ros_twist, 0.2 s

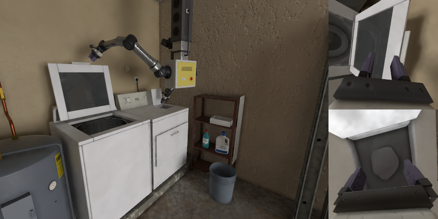R 495 -184 1054, 42 5 -91, 14 -99 0, 94. L 484 734 1598, 38 60 -70, 81 15 57, 42. Base. Camera -1152 1168 1465, 75 -62 -24, -63 -77 0

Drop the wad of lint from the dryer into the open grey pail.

right_twist: {linear: {x: 0.027, y: 0.003, z: -0.087}, angular: {x: 0.00, y: 0.00, z: 0.00}}
right_gripper: {position: 0.094}
left_twist: {linear: {x: 0.000, y: 0.000, z: 0.000}, angular: {x: 0.00, y: 0.00, z: 0.00}}
left_gripper: {position: 0.042}
cmd_vel: {linear: {x: 0.000, y: 0.000}, angular: {z: 0.00}}
